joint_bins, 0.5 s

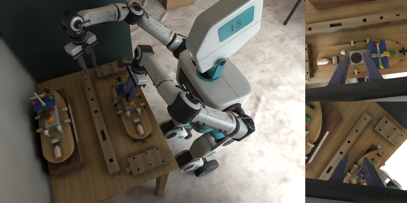R joints 131 33 -114 60 -61 108 -93, 523 -294 269, 0 0 -100, -89 -45 0, 42. L joints 128 -11 -95 82 -71 84 -89, 391 -139 176, 34 0 -94, -1 -100 0, 42. Torso joints 230. Base. Camera 518 437 1011, -22 -50 -84, -92 40 0

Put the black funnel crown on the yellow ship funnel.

128 128 128 128 128 128 128 85 136 147 143 144 171 141 173 84 128 128 128 128
